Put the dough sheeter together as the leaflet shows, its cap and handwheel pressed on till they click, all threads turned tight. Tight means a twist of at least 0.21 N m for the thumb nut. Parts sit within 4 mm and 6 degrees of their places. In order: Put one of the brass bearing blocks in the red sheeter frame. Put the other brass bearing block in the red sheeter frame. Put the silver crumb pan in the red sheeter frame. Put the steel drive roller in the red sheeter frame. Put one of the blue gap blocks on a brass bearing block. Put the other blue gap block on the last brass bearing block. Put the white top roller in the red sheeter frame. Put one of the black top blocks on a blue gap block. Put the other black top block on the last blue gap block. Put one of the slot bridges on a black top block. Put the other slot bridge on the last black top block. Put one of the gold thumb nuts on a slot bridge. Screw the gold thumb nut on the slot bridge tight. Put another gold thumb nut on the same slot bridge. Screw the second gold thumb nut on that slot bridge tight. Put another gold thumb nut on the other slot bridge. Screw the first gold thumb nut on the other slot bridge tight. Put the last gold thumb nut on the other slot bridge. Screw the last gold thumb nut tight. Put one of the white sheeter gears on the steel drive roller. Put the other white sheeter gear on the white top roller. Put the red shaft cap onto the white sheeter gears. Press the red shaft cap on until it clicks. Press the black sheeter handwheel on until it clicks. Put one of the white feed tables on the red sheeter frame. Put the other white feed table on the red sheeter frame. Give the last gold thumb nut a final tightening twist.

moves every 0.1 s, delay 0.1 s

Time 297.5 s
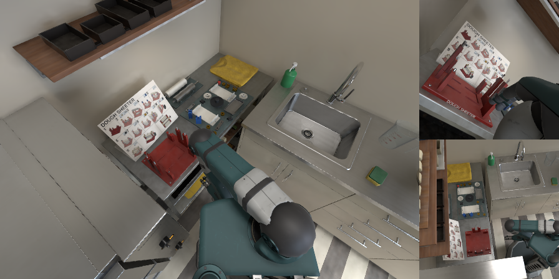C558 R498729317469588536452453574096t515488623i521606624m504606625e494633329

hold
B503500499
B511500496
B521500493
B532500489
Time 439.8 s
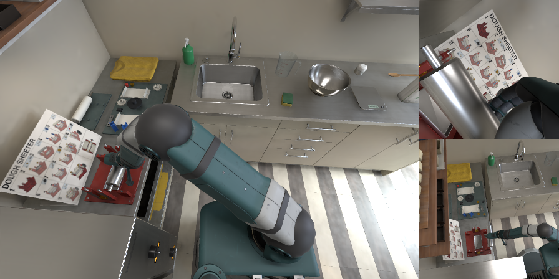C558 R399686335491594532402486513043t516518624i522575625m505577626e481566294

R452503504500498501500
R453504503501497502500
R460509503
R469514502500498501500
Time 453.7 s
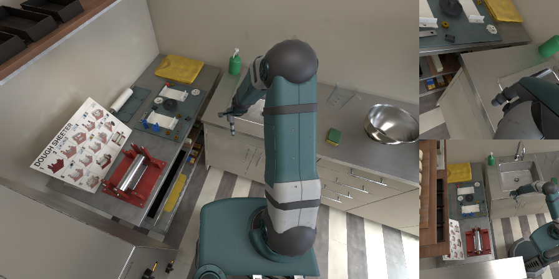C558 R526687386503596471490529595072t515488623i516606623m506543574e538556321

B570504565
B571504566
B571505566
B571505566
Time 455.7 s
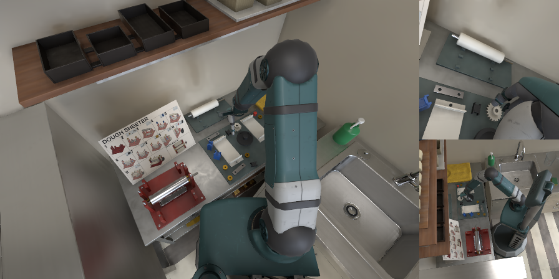C558 R527687386503596471490529595072t515488623i516606623m506543574e537556325

hold
hold
hold
hold
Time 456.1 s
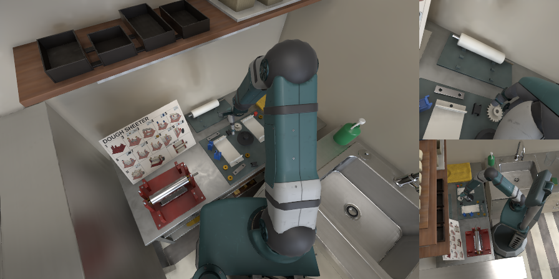C558 R527687386503596471490529595072t515488623i516606623m506543574e537556324

B500500500
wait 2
Ri501500500m500500504
Ri504500501m499505522
Ri506500501m499528543
Ri506500501m500552543
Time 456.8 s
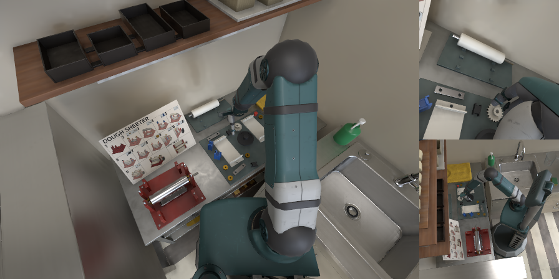C558 R527688386503596471490529595072t515488623i517606624m505543583e537556324

Ri504500500m501554525
Ri502500500m501536506
Rm501516500
hold
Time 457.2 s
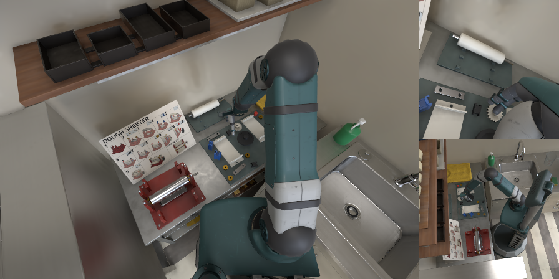C558 R527688386503596471490529595096t515488623i523604625m506601626e537556324

R500501499500501500500t500504501i500497500m500496500
R497507495503504502500m500495500
R495514490506508504500t500508501i501497500m500495500
R494517487507510506500t500507501m500495500
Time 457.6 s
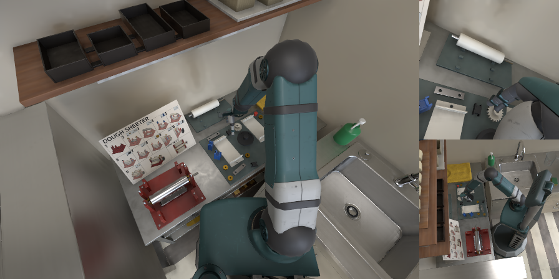C558 R526689385501596473492527596094t515491624i523599626m506602625e537556324

R493517487507510506500t500511500i501496498m500490500
R493518488507510507500t500504500m500495500
R493519487507511507500t500508500i500509498m500491500
R493521486508511509500t500504500i500504500m500497500
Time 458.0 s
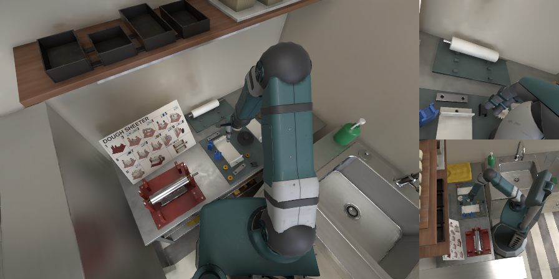C558 R523696380489598484505517598076t516502625i524592626m506594625e535559327

R493522484508512510500t500514500i499494501m500493500
R492525482509513511500t500507500i500491500m500491500
R492528480510513513500t500509500m500488500
R491531478510514515500t499508500i500501497m500488500
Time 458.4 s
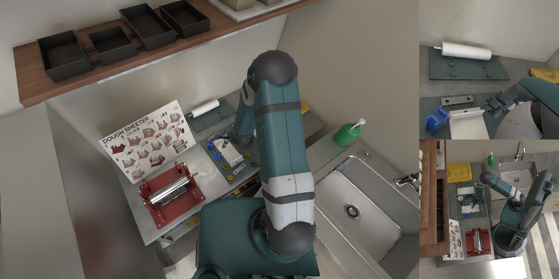C558 R519706374473596499521507598061t516512625i523591628m506585625e533567333

R491531479510513516500i500495499m500495500
R494519486507508511500t500502500i500491500m500496500
R498506495t500502500i500489500
Ri500490500
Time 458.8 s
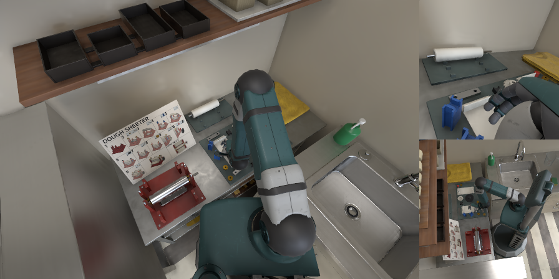C558 R515717366456588517537500593047t515519625i524586626m506575625e529585341

Rt500503499i500500499m500498499
R500502501t501511498i500498500m500495499
R497512502t500501500i500498500m500499500
R495521502500499500500t500503500i500494500m500499500
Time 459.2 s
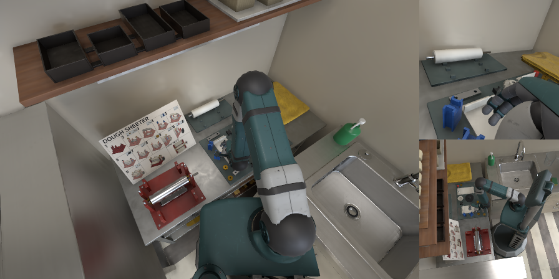C558 R515718367455588518537500593037t515523624i524580625m506572625e528586341

R495523502t500494501i500495500m500503501
R495521502500499500500t500496500
R496516502
R498510501
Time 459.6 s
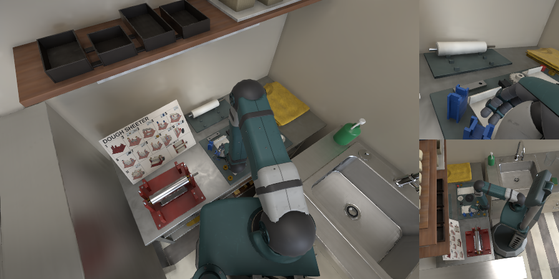C558 R513727367455588517536500593037t515522624i524574626m506573626e526595343

R499505500
hold
hold
Rt500505500i500494500m500494500
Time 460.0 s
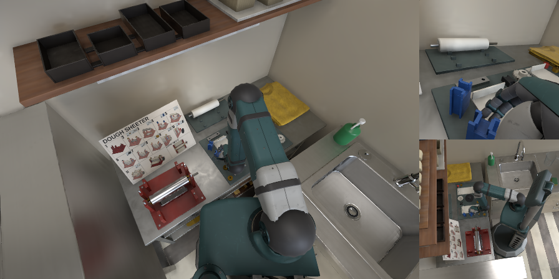C558 R512730368455588517535500594038t515521624i524573626m506573626e526598344

hold
Ri500494499m500494499
Rt500504500i500494499m500494499
Ri500495500m500495500
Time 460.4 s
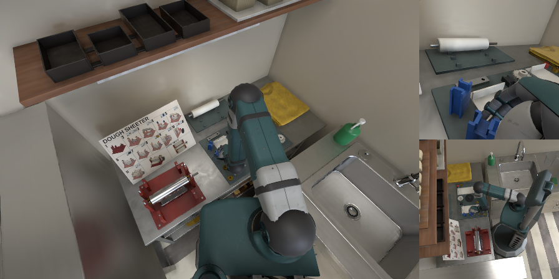C558 R512730368455588517535500594026t515525624i524566625m506567625e526598344

Rt500504500m500496500
Rt500499500m500495500
Rt500503499m500499499
Rt500506499i500499499m500499499
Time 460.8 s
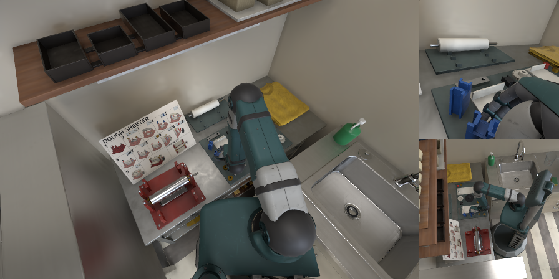C558 R512730368455588517535500594022t515526625i524563625m506562626e526598344

Rm500500499
Rt500506499i500498499m500498499
Ri499497500m500497499
hold
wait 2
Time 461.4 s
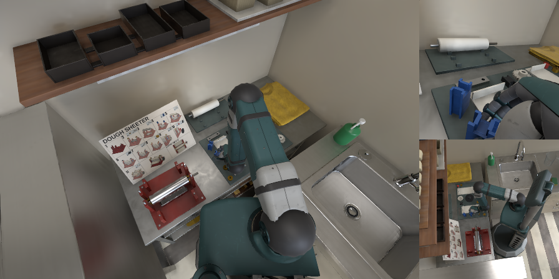C558 R512730368455588517535500594020t515528624i523563626m506563625e526598344

hold
R499500500500500500500
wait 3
R501501499504506507500
R501502498507512515500
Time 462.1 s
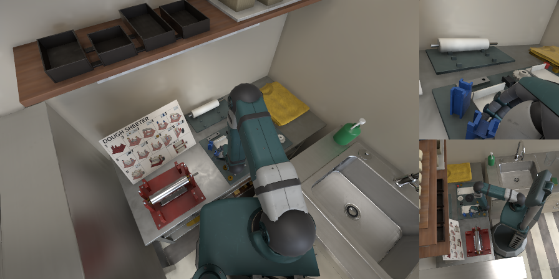C558 R512730368454587518536500593020t515528624i523563626m506563625e526598344

R502503497509513518500
R502503497510512518500
R502504497511511519500
R502505498513510519500
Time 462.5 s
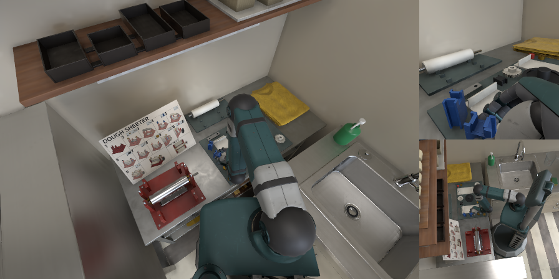C558 R512730367438569539553500585020t515528624i523563626m506563625e526610346

R501505498514508519500
R501504498513506517500
R501503498508504511500
hold
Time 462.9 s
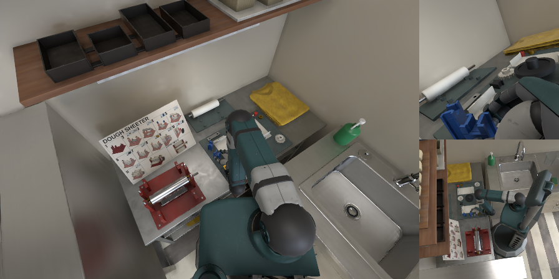C558 R512731367429543556562500578020t515528624i523563626m506563625e526627345

hold
R500495500500500500500t500506498i500496498m500496499
R498487500t501510497i500495498m500495498
R491474502500498500500
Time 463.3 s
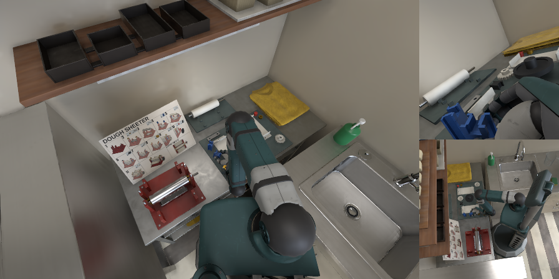C558 R512729367429541557562500578020t515528624i523562625m506563625e526629344

R483466503500496500500
R471468504500493500500
R460474505500490500500
R456478504500490500500
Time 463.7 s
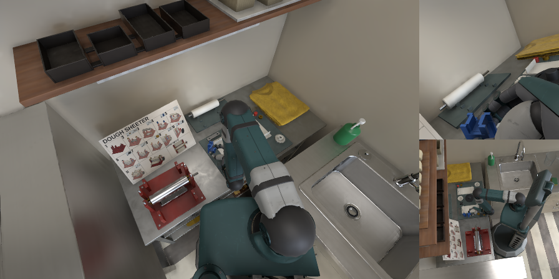C558 R502717368424541551556500583019t515528624i524562625m507563625e520615344

R455479502500490500500
R455479501500490500500
R458480500500491500500
R473488499500494500500
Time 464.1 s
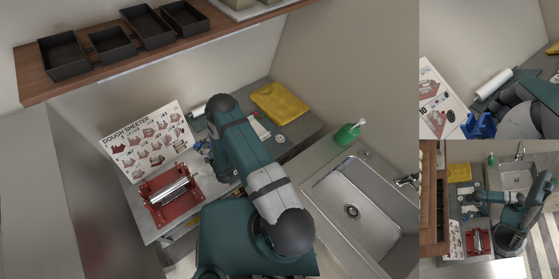C558 R483707369418541539543500590019t515528624i524562625m507563625e509603339

R490496499
hold
hold
B499500498
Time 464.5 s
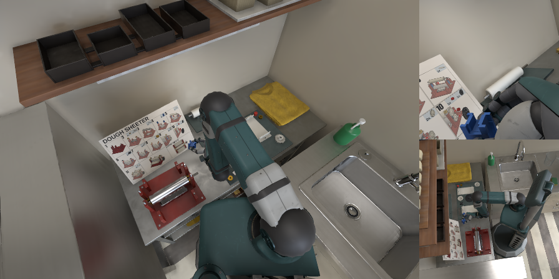C558 R478706369416542536540500592019t515528624i524562625m507563625e505599337

B494500493
B488500486
B481500479
B475501472
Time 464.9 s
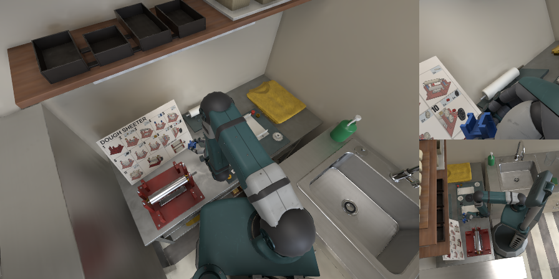C558 R478706368416542536540500592019t515528624i524562625m507563625e504600337

B470501464
R501499500 B465501459
B459502453
B453502445
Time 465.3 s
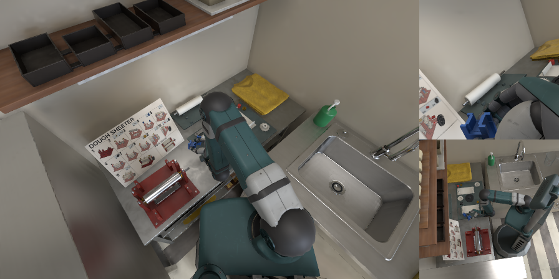C558 R478706368416542536540500592019t515528624i524562625m507563625e503599338

B448503440
R501500499 B445503435
B441504431
B438504427
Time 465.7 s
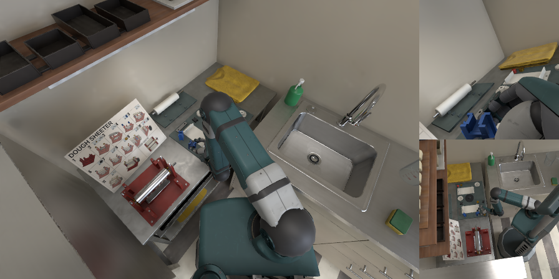C558 R479706369416541536540500592019t515528624i524562625m507563625e503600339

B435505423
B433505421
B431505420
B431505420
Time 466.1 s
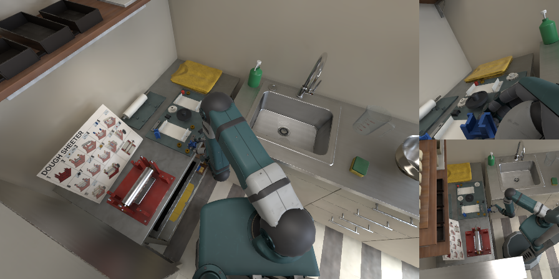C558 R479706369416541536540500592019t515528624i524562625m507563625e502600339

B430506418
B429506417
R501499500 B430506419
B432506421
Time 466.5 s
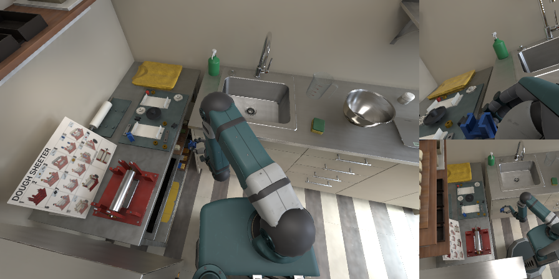C558 R478706369416541536540500592019t515528624i524562625m507563625e502600340

R500500501500500500500 B434505423
B436505427
B438505428
B441505432
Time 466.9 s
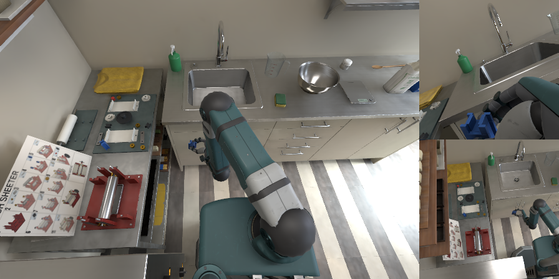C558 R479705369416541536540500592019t515528624i524562625m507563625e502600339

R499500500 B446504438
B451504444
B455503449
B459503456
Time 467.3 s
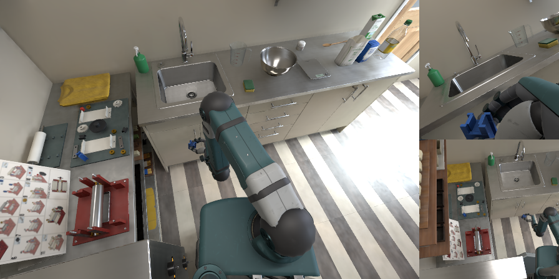C558 R479705369416541536540500592019t515528624i524562625m507563625e503599339

B465502463
B471502470
R499501501 B477501478
B483501485
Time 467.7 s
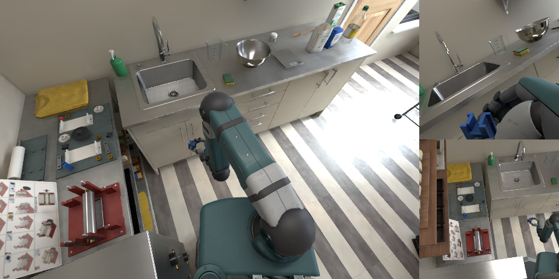C558 R479705369416541536540500592019t515528624i524562625m507563625e504599338

R499500500 B489501491
B495501495
hold
hold
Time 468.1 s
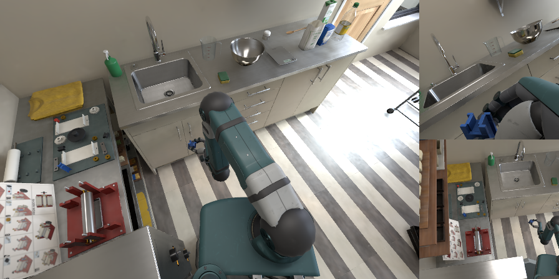C558 R478705369416541536540500592019t515528624i524562625m507563625e505600337

hold
hold
hold
hold
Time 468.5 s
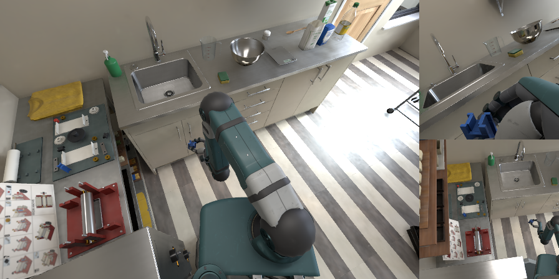C558 R478705369416541536540500592019t515528624i524562625m507563625e505600337

hold
hold
R497478500500499500500 B500500500
R491459500500498500500
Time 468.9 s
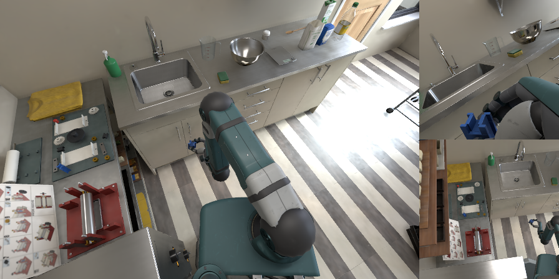C558 R478705369416542536539501592019t515528624i524562625m507563625e505599337

R475463499500495500500
R458478498500491500500
R448490499500490500500
R446496499500490500500
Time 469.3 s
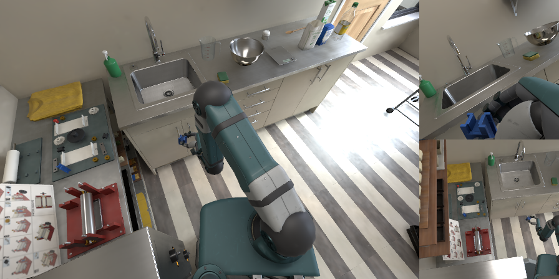C558 R465691368413542528531500595019t515528624i524562625m507563625e502584331

R447498497500490500500
R447499494500491500500
R447499492500491500500
R448499490500491500500
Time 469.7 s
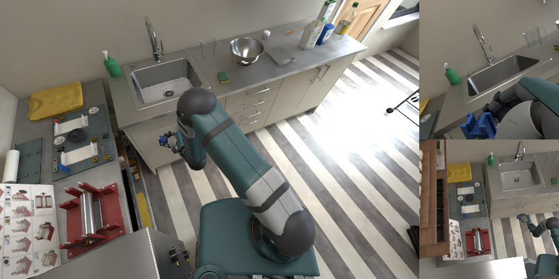C558 R442690366410542515517500599019t515528624i524562625m507563625e492584323

R449499488500491500500
R449500486500491500500
R450500484499491500500
R451500482499492499500
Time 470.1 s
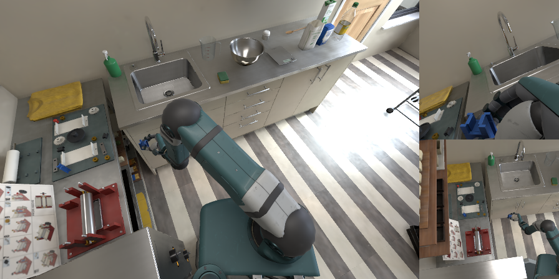C558 R419690361409542503504500600019t515528624i524562625m507563625e484586317

R452499480500492500500
R452498478500492500500
R452498477500492500500t502510498m499495498
R454497475500492500500
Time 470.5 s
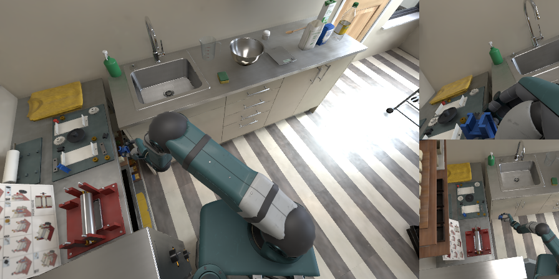C558 R397690351410542492491501600019t515528624i524562625m507563625e477589309

R456496473500492500500
R456496471500492500500
R458496469500492500500
R459495468500492500500
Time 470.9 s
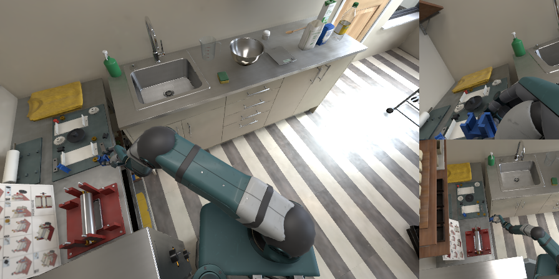C558 R378689339411542481479501598019t516528624i524562625m506562625e471592302

R460494467500493500500
R459494467500493500500
R459494466500493500500
R461497468500493500500
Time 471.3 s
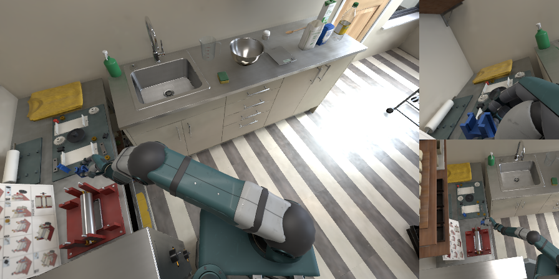C558 R360687324414542471469501595019t516528624i524562625m506562625e466597294

R470509475500495500500
R481520484500497500500
R491517492
R498506498
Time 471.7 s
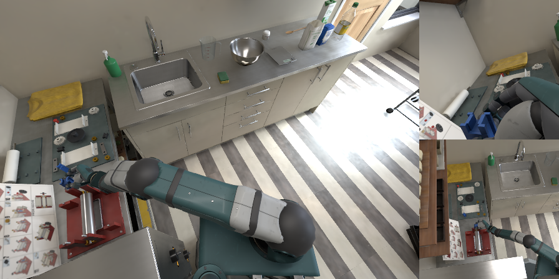C558 R348691314416543466462501593019t516528624i524562625m506562625e463607288

R501499500500500500500t500510497
hold
R500501500500500499500
R500504500503499495500
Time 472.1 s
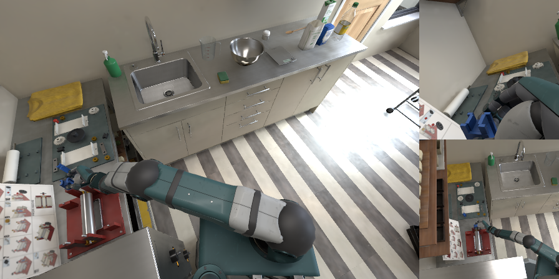C558 R348692314417543465462501593019t516528624i524562625m506563625e462608288

R501507500505497492500
R501508501504498494500
R500509501
R500510500
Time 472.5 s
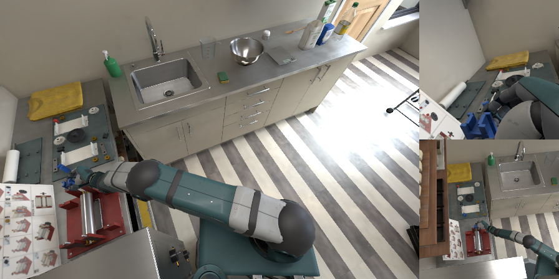C558 R348695314421551465460500592019t516528624i524562625m506563625e462609288

R500509500
R501505500
hold
hold
